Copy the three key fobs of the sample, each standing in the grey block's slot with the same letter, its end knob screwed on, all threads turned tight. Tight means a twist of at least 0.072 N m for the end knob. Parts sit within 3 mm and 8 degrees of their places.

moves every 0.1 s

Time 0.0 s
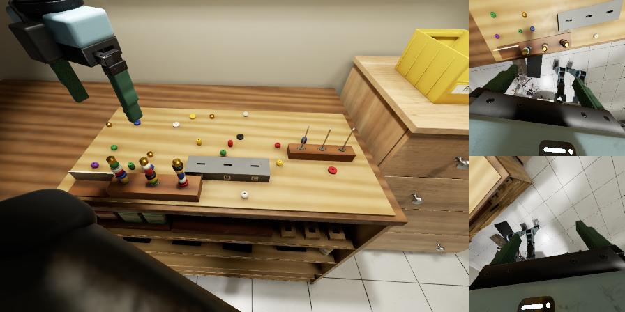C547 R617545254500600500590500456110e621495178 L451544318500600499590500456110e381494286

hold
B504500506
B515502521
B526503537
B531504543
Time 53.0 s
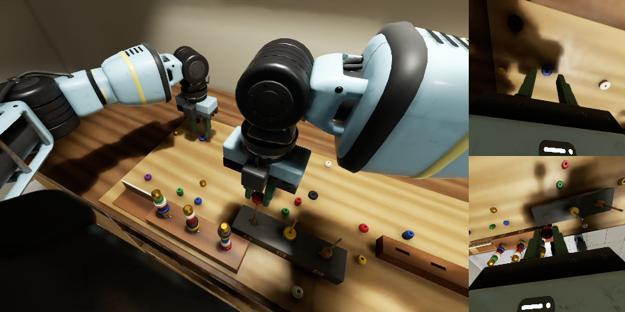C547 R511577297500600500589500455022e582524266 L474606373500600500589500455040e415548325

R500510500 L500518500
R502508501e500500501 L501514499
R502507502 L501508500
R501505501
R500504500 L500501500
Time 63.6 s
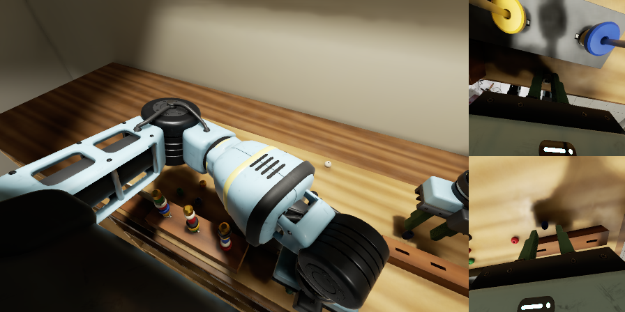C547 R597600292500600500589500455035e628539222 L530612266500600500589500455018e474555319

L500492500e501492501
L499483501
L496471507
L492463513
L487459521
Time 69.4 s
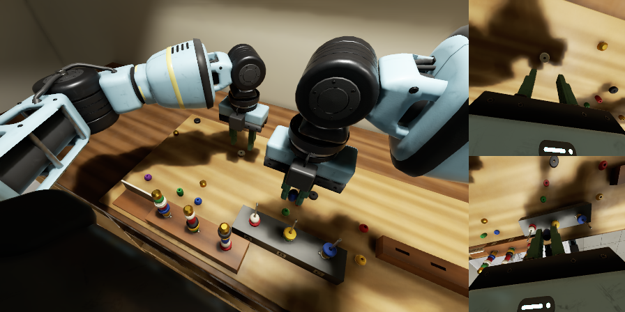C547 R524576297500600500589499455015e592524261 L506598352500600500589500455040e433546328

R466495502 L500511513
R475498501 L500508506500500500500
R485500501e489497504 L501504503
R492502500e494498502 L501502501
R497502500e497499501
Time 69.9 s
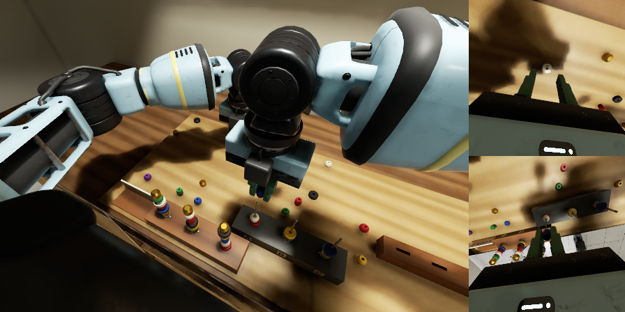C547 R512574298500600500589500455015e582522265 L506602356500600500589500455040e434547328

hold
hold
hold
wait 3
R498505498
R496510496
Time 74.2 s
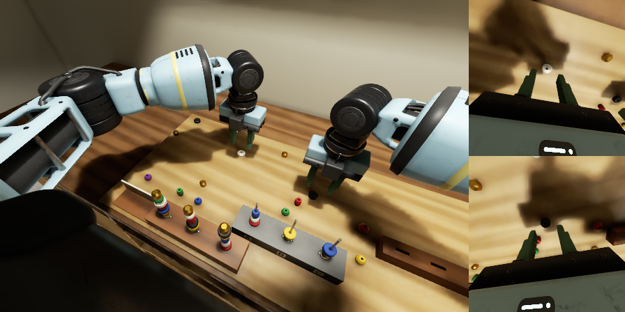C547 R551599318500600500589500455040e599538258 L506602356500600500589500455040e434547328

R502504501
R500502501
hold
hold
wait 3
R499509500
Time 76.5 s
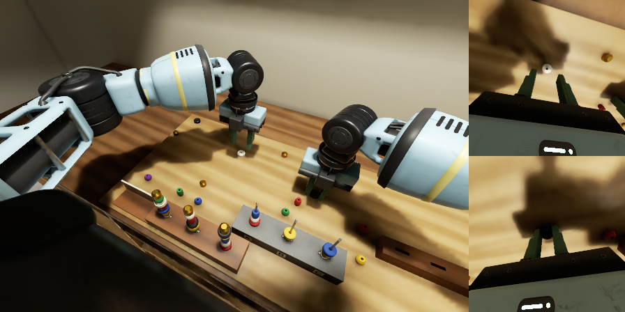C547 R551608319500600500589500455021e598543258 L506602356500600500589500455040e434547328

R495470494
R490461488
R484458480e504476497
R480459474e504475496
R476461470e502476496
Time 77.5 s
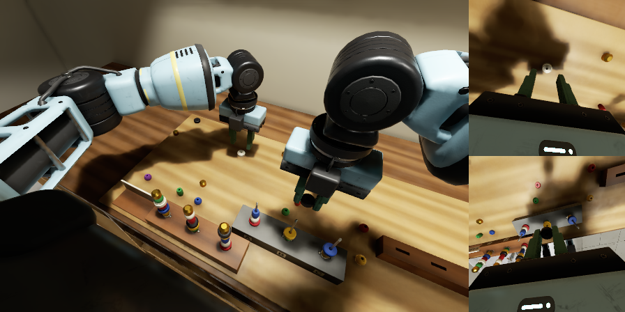C547 R531574293500600500589500455021e599523256 L506602356500600500589500455040e434547328

R489496487
R494500493
R497502497
R499502499
hold
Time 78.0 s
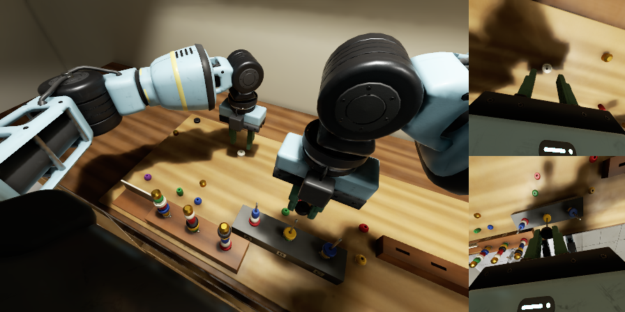C547 R528574290500600500589500455021e598523256 L506602356500600500589500455040e434547328

hold
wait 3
R498508496
R495515493e500504501
R497514495e499502501
R500510499e502504500
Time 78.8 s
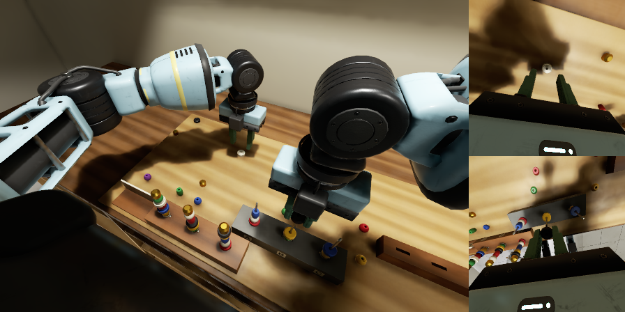C547 R527578288500600500589500455021e598523257 L506602356500600500589500455040e434547328

R502508502
R502507502
R501505501
R500504500
hold
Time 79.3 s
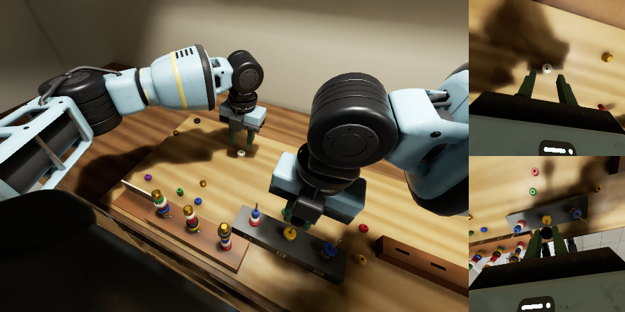C547 R528581288500600500589500455021e598526257 L506602356500600500589500455040e434547328

hold
hold
R500510500
R500520500
R500525500
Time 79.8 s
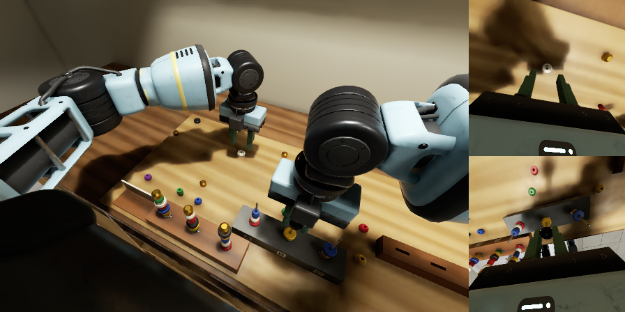C547 R528586288500600500589500455021e599529257 L506602356500600500589500455040e434547328

R500523500
R500518500
R500511500500501500514
hold
hold
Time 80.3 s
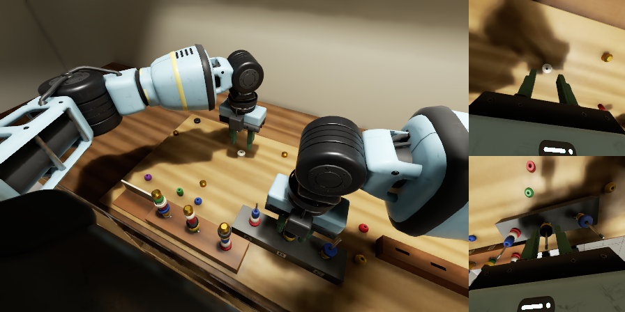C547 R528594288500600499589500454035e598534258 L506602356500600500589500455040e434547328

R500493500
R500485500
R500474500e500482498
R500466500
R501465500500499500500
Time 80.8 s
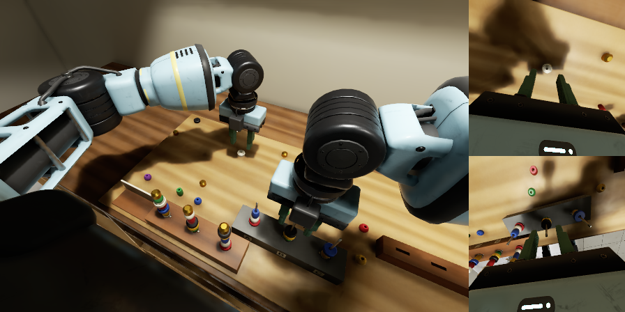C547 R528584288500600500589500454035e598527257 L506602356500600500589500455040e434547328

R504471501500498500500
R513483503500496500500
R524494504500492500500
R535506506500489500500
R542515507500486500500
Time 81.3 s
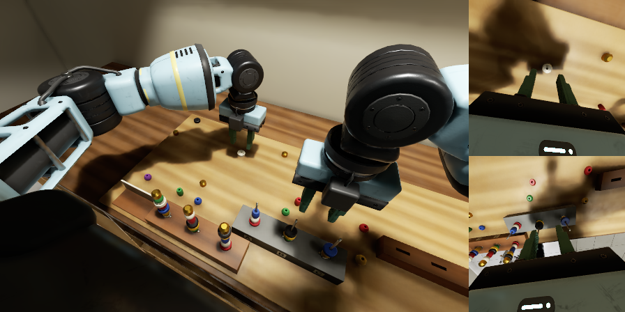C547 R538576290500600500594500465035e605525252 L506602356500600500589500455040e434547328

R545521507500485500500e526513478
R545523507500485500500
R544525507500486499500
R543527507500486499500
R540527506500487500500
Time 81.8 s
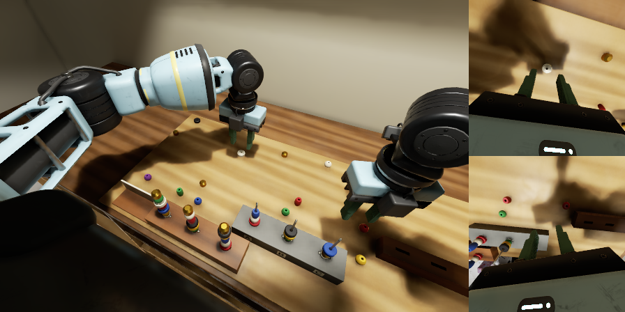C547 R561589294500600500600500492035e617534241 L506602356500600500589500455040e434547328

R535525505500489500500
R526520504500492500500
R517514503500494499500
R510510502
R505507501500499500500
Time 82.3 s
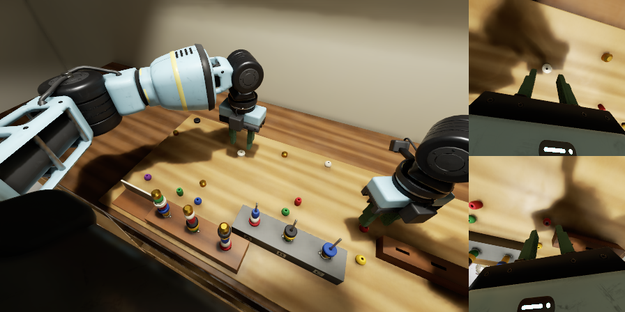C547 R574599296500600500600500506035e621539235 L506602356500600500589500455040e434547328

R502504500
hold
hold
hold
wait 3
R499509502500499500500
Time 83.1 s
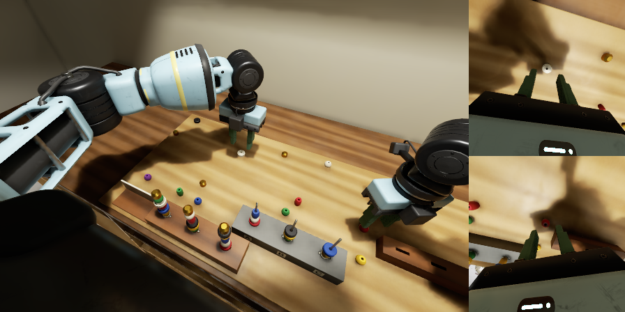C547 R574600296500600500600500506035e621540235 L506602356500600500589500455040e434547328

R499518504e498505503
R500522503
R500518501
R500514500
R500508500
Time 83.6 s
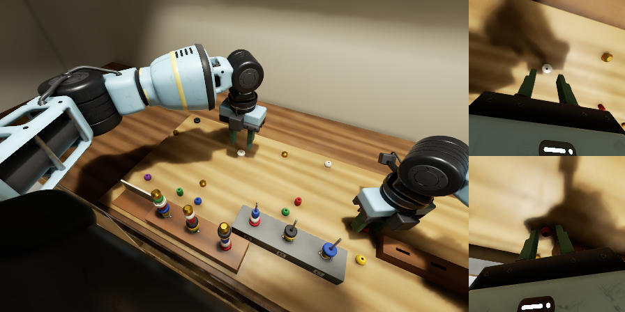C547 R574609297500600500600500507035e620544236 L506602356500600500589500455040e434547328

R500504500
hold
R500500500
R500500500500500500479
hold
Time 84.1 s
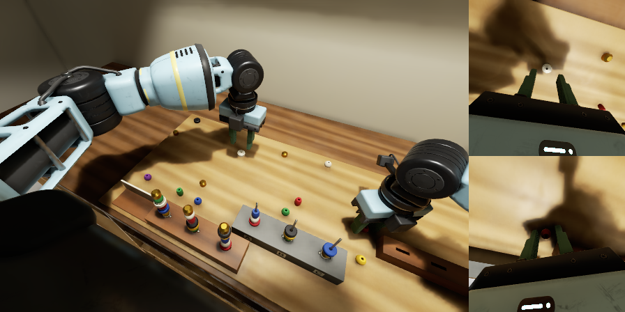C547 R574610297500600500600500507025e620544236 L506602356500600500589500455040e434547328

hold
hold
R500498500500500500493
R499491500
R498483499501501500500
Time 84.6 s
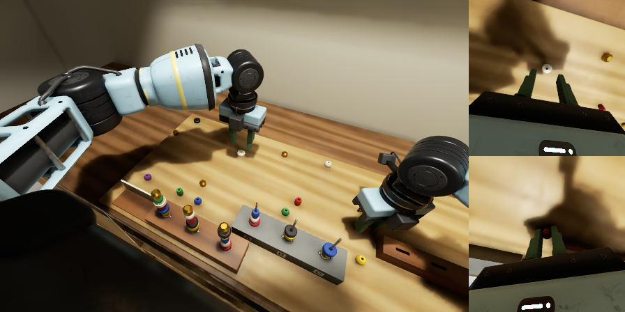C547 R574607297500600500600500507018e620543236 L506602356500600500589500455040e434547328

R494472497500504500500
R488463493500506500500
R479458489500510500500e497477504
R473459485500514500500e496474504
R469462483499516500500e493477507
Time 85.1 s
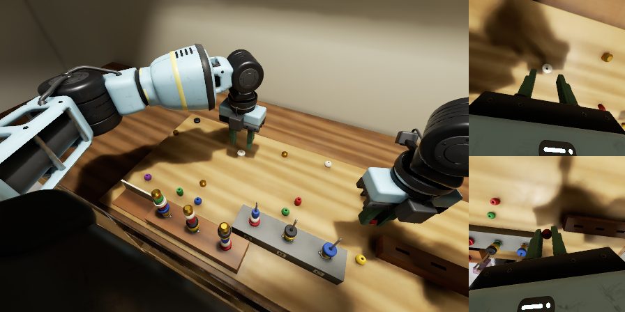C547 R564588292500600501599500488018e620534237 L506602356500600500589500455040e434548328

R467467482499517500500
R467473481499518500500
R468477482500517501500
R473483486500514501500
R479490489500511500500
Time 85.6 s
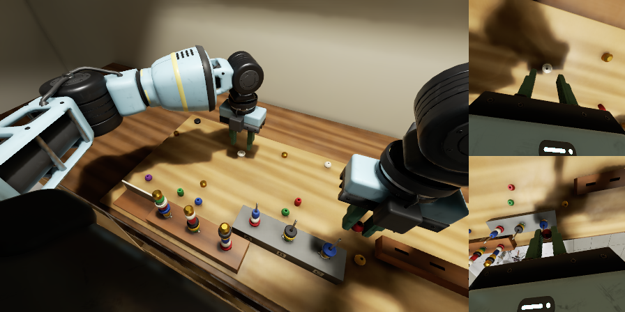C547 R548576283500600500592500460018e615526242 L506603356500600500589500455040e434548328

R486496493500507500500
R492501496500504500500
R497502498
hold
R500501500
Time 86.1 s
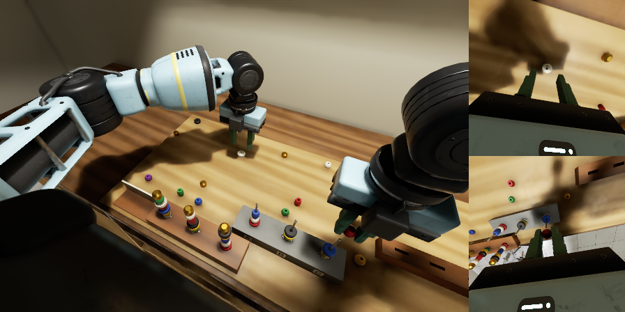C547 R545576281501600500589500455018e613525244 L506603356500600500589500455040e434548328

hold
hold
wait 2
R497504497 L500509499
R495509495 L500518499
R497510497 L500521499
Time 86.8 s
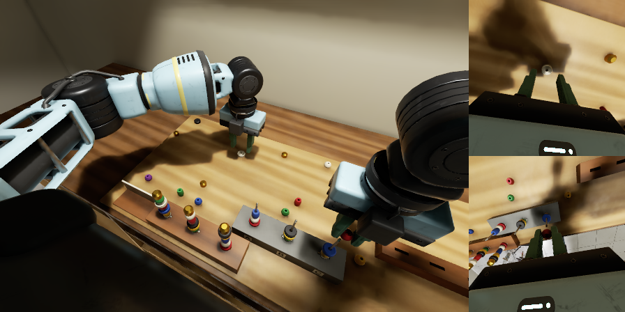C547 R544578280500600500589500455018e613526245 L506606356500600500589500455040e434550328

R500509500 L501518500
R502508502 L500514500
R502507502 L500508500
R501505501 L500503501
R500504500 L500501500
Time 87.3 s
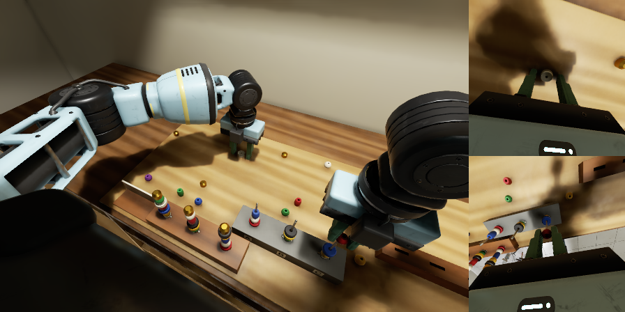C547 R545582280500600500589500455018e613528245 L506613356500600500589500455040e435553328

hold
L500500500
hold
hold
R500515500e500505501 L500500500500500500478
R500528500e501512501 Le499499501
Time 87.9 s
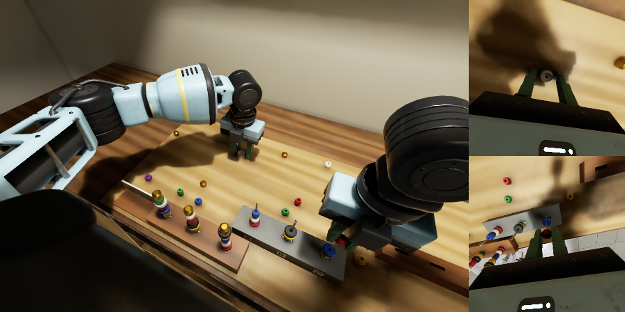C547 R544584280500600500589500455018e613529245 L506612356500600500589500455040e434552328

R500527500e500514502
R500517500500500500518e500509501
R500510499
R500502500 L500500499
R500492500 L501494498500500500493
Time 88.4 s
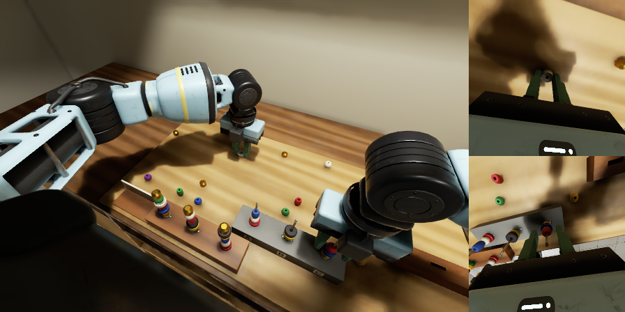C547 R544593280500600500589500455036e613533245 L506612356500600500589500455023e434552328

R500482500 L502487496500500500504
R501470500 L507482487
R503463499 L512480477
R513464492 L517479468
R526469485e518484473 L520478462
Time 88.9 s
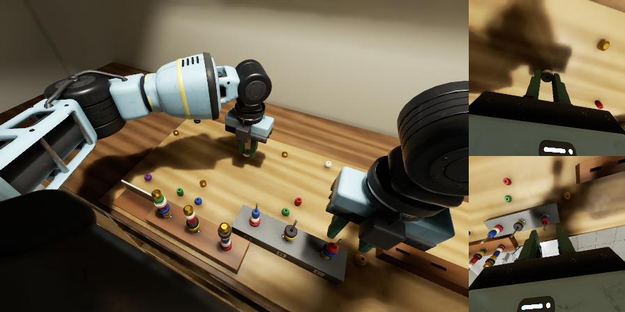C547 R547577279500600500589500455036e615525242 L511603346500600500589500455023e436548328

R538477478500500501500e525490461 L522478459
R544485474e529497452 L522478458
R548492472 L522479458
R549496472 L522481458
R549499471 L523481458e526489498
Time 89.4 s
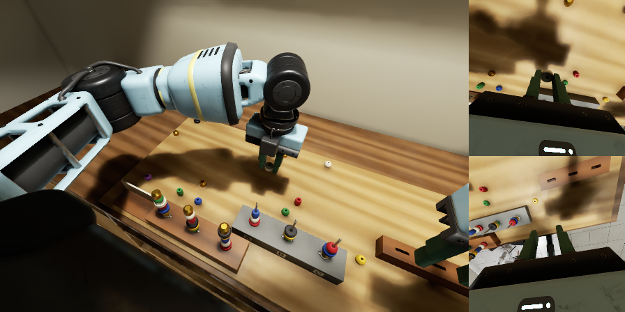C547 R570570265499600501589501455036e629525216 L523591324500600500589500455023e446545328

R548501471 L523481458e528487497
R548503471 L522482457
R548505472 L522482457
R547507473 L523482457
R543509475 L523484458
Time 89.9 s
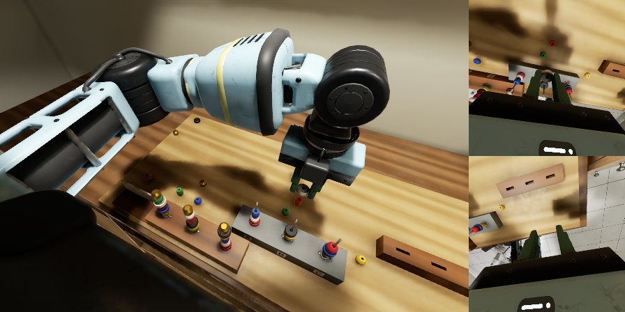C547 R596571250499600500589501455036e634532185 L535581301500600500589500455023e463538325

R534508480 L521486460e531485488
R524507486 L519488464e528478487
R515506492 L515491472e521481489
R508505495 L511495480e514489492
R503502498 L507498488e509497495
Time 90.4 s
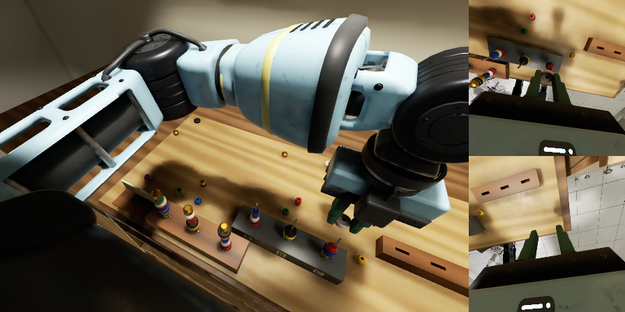C547 R608575243500600500589500455036e633535172 L544575284500600500589500455023e476530319

L504500493
L502501497
L500501499
L500501500
hold
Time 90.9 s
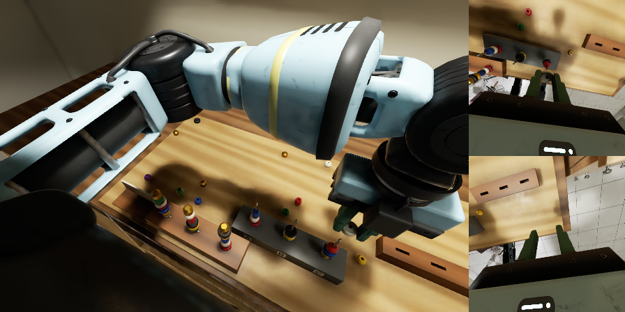C547 R608575243500600500589500455036e633535171 L545575282500600500589500455023e478530318

hold
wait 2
L499508496
L498515493
L499515495
L500510500
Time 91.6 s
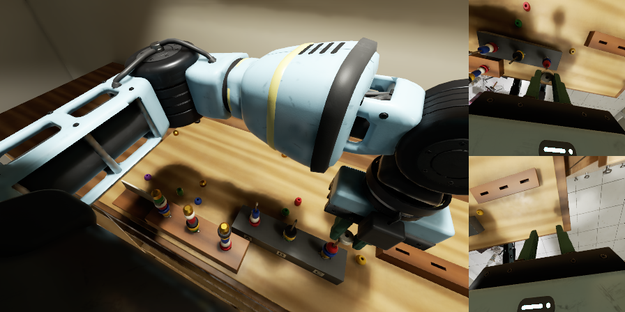C547 R608575243500600500589500455036e633535171 L545580280500600500589500455023e479533318

L500508503
L500507503
L501505501
L501503500
L500502500
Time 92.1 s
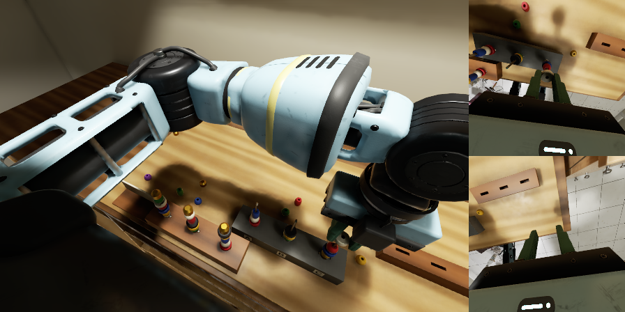C547 R608575243500600500589500455036e633535171 L545583280500600500589500455023e478535318

hold
L500500500
hold
L500501500
L500509500
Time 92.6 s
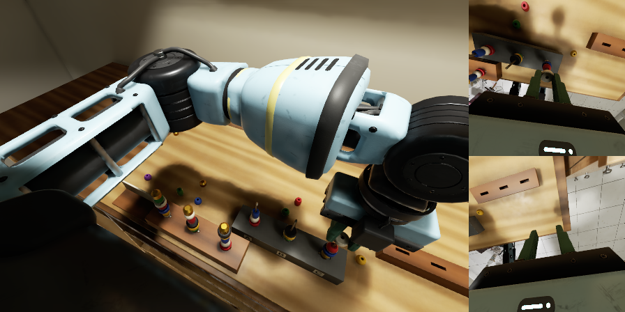C547 R608575243500600500589500455036e633535172 L545584281500600500589500455023e478535319

L500517500
L500517500
L500511500500500500513
L500505500
hold
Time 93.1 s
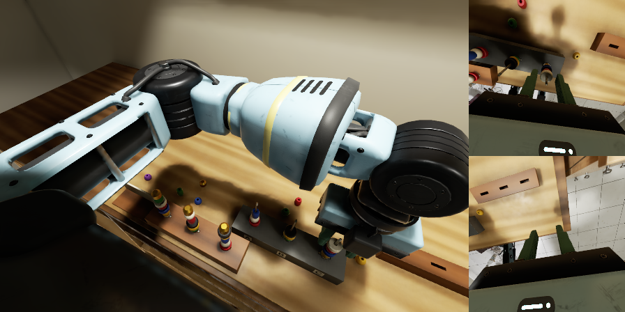C547 R608575243500600500589500455036e633535171 L545590280500600500589500455036e478539319

L500494500
L500485500
L502475500500501500500
L504471500500504500500
L511478499500509500500e509485494
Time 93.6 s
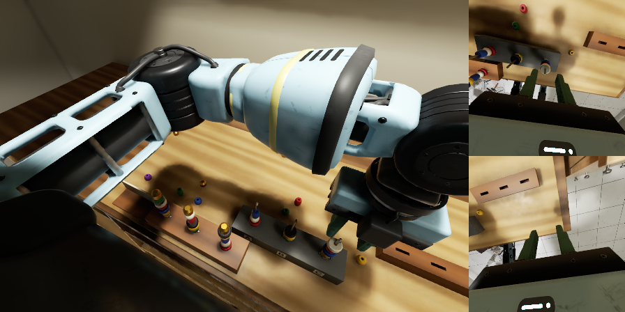C547 R608575243500600500589500455036e633535171 L546581280500600500588500453036e479534318

L519488499500513500500
L524500498500515500500
L525510499500516500500
L524520499500517500500
L523526499501517500500
